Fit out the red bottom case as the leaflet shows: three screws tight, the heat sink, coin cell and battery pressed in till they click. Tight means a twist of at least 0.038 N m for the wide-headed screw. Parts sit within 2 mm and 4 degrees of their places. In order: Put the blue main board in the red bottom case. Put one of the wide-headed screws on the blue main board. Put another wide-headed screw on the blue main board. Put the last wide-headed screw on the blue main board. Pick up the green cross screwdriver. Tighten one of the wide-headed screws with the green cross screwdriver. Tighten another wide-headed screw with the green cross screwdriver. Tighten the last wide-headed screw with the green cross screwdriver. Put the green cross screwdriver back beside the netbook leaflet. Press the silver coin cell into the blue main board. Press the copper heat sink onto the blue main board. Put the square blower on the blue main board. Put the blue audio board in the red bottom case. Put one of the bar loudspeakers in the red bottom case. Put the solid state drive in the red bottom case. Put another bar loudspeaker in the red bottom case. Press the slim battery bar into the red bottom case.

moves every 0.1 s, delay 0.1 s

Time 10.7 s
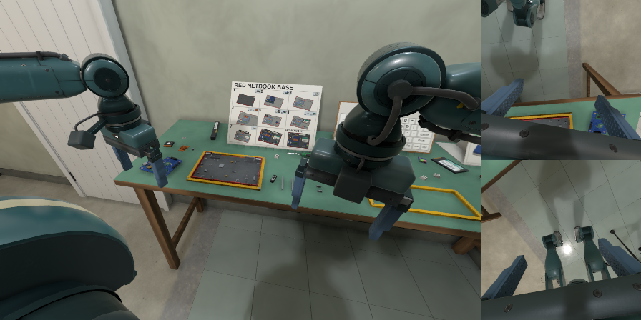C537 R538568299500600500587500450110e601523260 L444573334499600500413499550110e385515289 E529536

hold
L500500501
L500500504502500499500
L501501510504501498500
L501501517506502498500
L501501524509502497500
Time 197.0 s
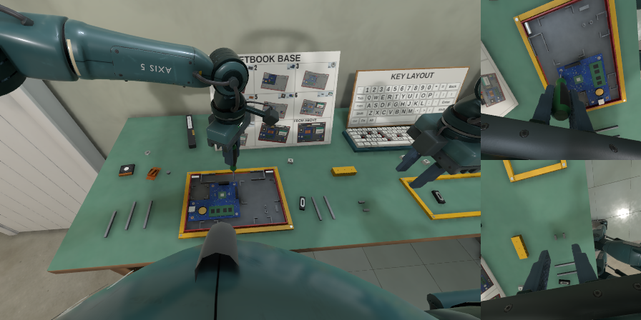C548 R592585311500600500507500400034e633538249 L494590331501600501447501415023e427517304 E495548

hold
hold
L500502500500514501500
L501502500500527501500
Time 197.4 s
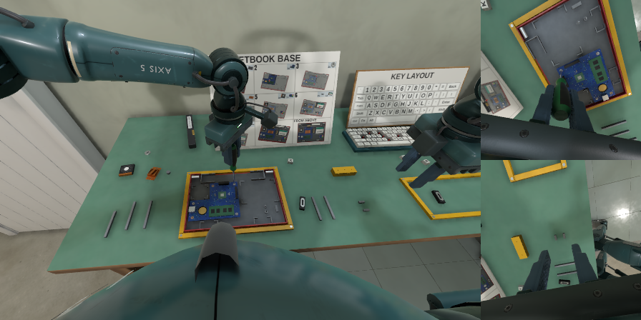C548 R592585311500600500507500400034e633538249 L494590331501600501441501419023e426518304 E495548

L501502500500532500500e501503501
L500502500500530500500
L500502500500519500500
hold
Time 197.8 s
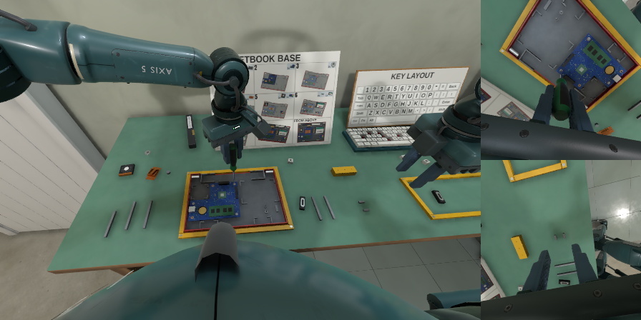C548 R592585311500600500507500400034e633538249 L494590331501600501413501451023e426519305 E495548

hold
L500492499
L499483498499498501500
L498480497497486504500
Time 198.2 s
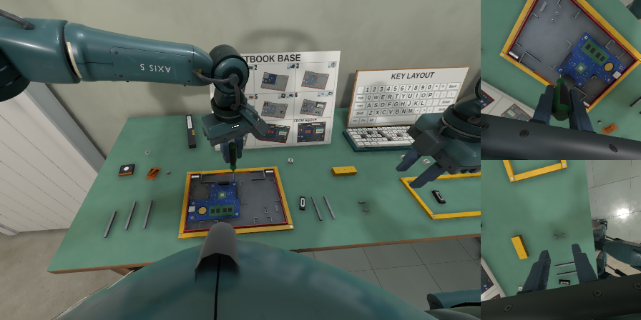C549 R592585311500600500507500400034e633538249 L494588331501600500412501453023e426519304 E495548

R498499500500500500503 L497484495495472506500
R491498501500500502500 L497488494493463508500
R480495503500500505500 L497492493490457508500e513493500
R465492506499500509500 L498493493488455507500e509496500
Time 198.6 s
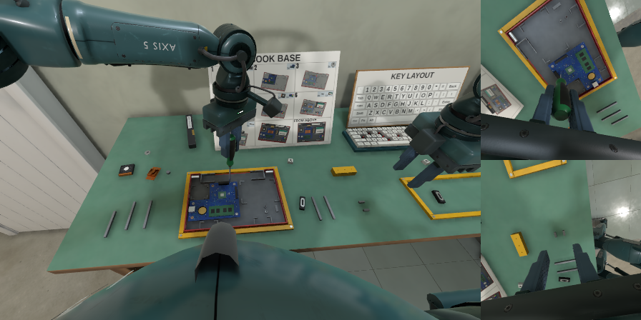C548 R589584311498600500507500400037e633538250 L493581329493599490440488421023e429514304 E495548

R453489507499500512500 L498493493488455505500e502499500
R445487508499500514500 L500493493487455503500e494501499
R441485509499500515500 L501493493487455500500e487502499
R439484509498500515500 L502493493487455498500e478502496
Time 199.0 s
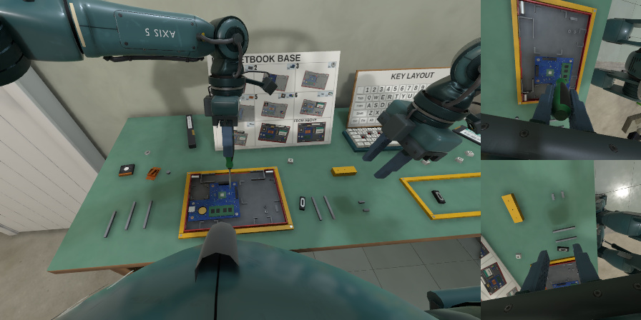C548 R568580315480598499507500400037e630539260 L492578326501595468504468405023e431514304 E495548

R439485509498500515500 L502493494487455496500e472502494
R440485509499500515500 L503492496488455494500
R440484509499500515500 L503492497490455492500
R440484508499500516500 L503492498492455490500
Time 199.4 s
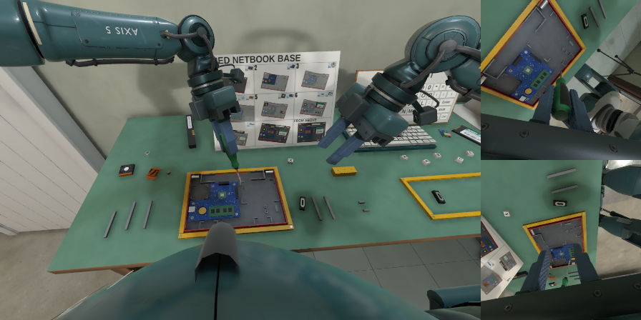C549 R542573319460591497507500400037e624540276 L494575323532587463557451434023e419514301 E495548

R441484509499500516500 L503492500493455489500e458494477
R444484509499500515500 L502491501495456488500e463490474
R450486508499500513500 L501492502497460489500e469487473
R463490506500500510500 L500494502499469491500e481487479
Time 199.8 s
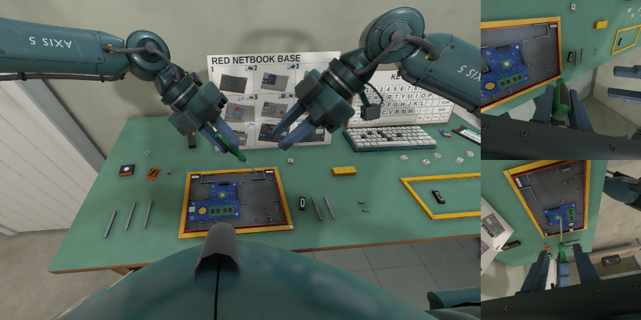C548 R517566323441580495508500400037e615542290 L495572323564576488575435486023e401512292 E495548

R476493504500500507500 L500495502500479493500e491488486
R489496502 L501497502500490496500
L500499501500497499500
hold
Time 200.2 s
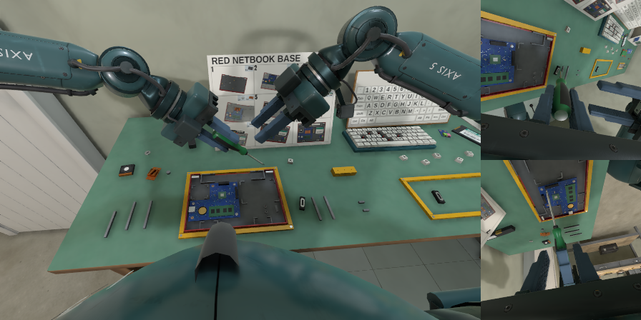C548 R508564325435575495508500400037e609543296 L495571324571570505570429506023e396507286 E495548

hold
R495509501500500501500
R490517502500500502500
R486521502
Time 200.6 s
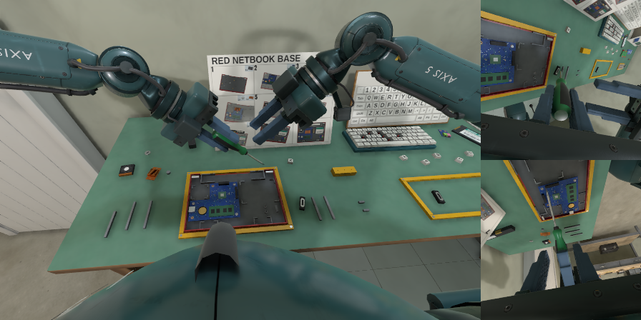C548 R507566325434575495508500400037e609544296 L495570324571571505570429506023e396507285 E495548

R484521501500500501500
R484519501
R487515500e492503506
R493508500
